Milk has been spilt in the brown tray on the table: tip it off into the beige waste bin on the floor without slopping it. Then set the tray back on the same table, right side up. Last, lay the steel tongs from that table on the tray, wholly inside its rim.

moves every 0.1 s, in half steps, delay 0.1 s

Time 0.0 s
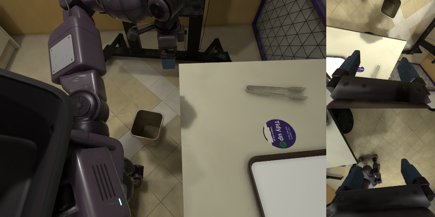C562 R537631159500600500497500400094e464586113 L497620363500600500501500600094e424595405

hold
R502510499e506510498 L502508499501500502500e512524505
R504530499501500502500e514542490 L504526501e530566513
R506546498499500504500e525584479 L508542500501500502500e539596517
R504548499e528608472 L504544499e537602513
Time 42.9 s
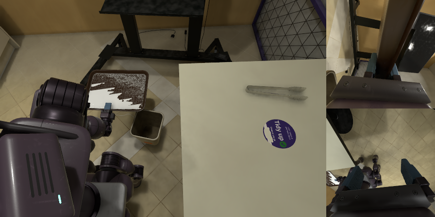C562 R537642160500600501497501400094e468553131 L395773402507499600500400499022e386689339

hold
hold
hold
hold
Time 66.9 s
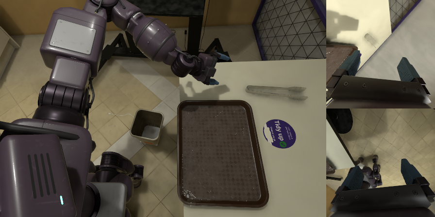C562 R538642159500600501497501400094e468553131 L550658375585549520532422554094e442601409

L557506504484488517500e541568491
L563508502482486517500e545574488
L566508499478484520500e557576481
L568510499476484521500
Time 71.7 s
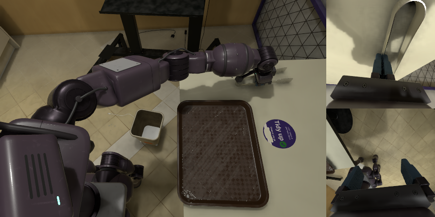C562 R537643159499600500497500400094e468553132 L600694377524597502498498600002e503640368

L500488500
L500478500
R502506499 L500466500
L499444498
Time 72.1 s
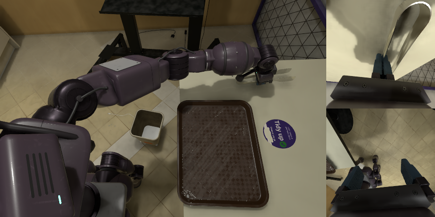C562 R537641160500600501497501400094e467552131 L601690377525597501498499600002e502639369

L498438499
L498454501
L500480500
hold
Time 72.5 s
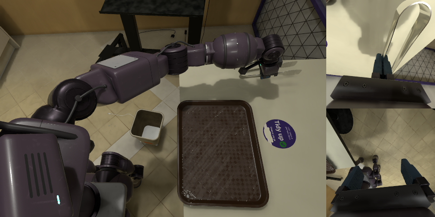C562 R537641159500600501497501400094e468552131 L600678377526597501498500600002e502635372

hold
hold
hold
hold
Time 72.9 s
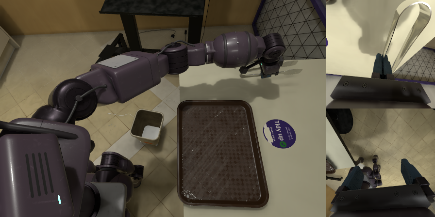C562 R537641159500600501497501400094e468552131 L601677377525597501498500600002e502634372

L498508501
L498510501
hold
hold
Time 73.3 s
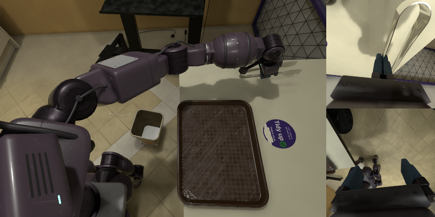C562 R537641159500600501497501400094e468552131 L600678377525597501498500600002e502635372

hold
L498502499502502499500
L491502490502506499500
L478502479500510500500e478504520
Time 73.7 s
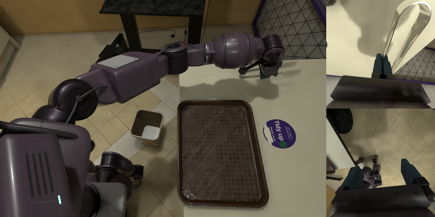C562 R537641159500600501497501400094e468552131 L600678376525597501499499600002e502635372

L459502461500518500500e460510535
L440500445500528500500
L428504432498534501500
L423502425498538501500
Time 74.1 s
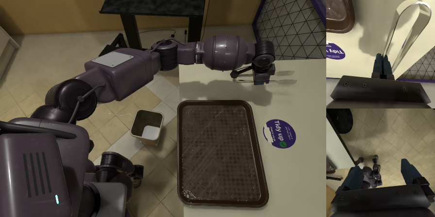C562 R537641159500600501497501400094e468552132 L590678367526597497516498599002e493637379

L418500422501538502500
L418498422501538502500
L420502422499538502500
L420504422498538501500
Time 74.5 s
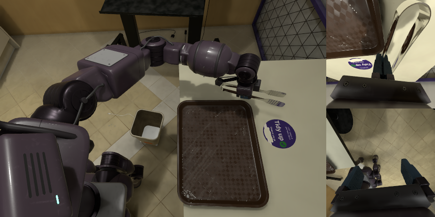C562 R537641159500600501497501400094e468552132 L572678350524597490543498591002e482640387

L418502422500538500500
L418498422500540500500
L418500422499540502500
L418502424499538502500
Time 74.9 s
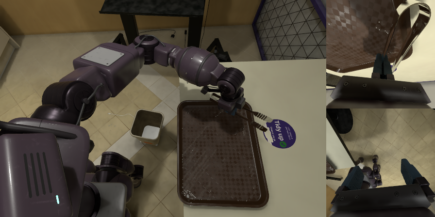C562 R537641159500600501497501400094e468552132 L554678333520597484567498575002e475641391

L423504425500536500500
L426508430500534500500
L442524445501528502500
L459542461499520502500
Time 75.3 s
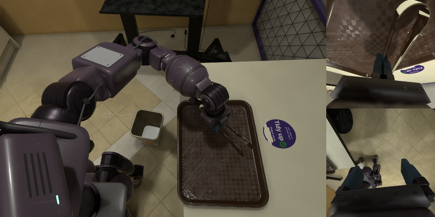C562 R537641159500600501497501400094e468552132 L538679318515597479584499555002e472643392

L477550477498512501500
L489548490
L497540497500502500500
L498530499
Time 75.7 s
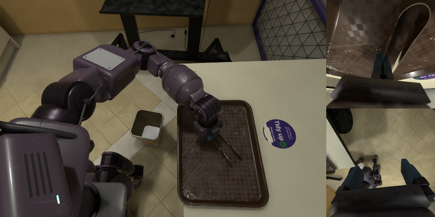C562 R537641159500600501497501400094e468552132 L533690314513597478588499548002e470648390

L500516500
hold
hold
hold
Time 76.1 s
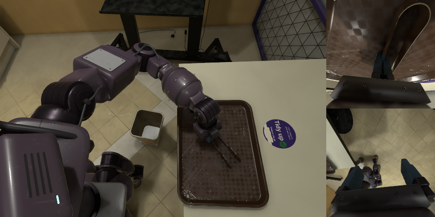C562 R537641159500600501497501400094e468552132 L533692313513597478588499548002e470650389

hold
hold
L500498500
L500494500
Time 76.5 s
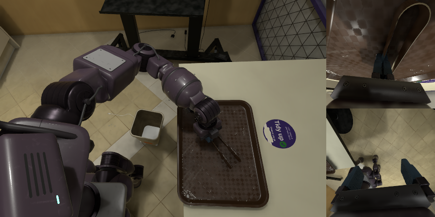C562 R537641159500600501497501400094e468552132 L533692313513597478588499548002e470650389

hold
hold
hold
L502500499500500500516
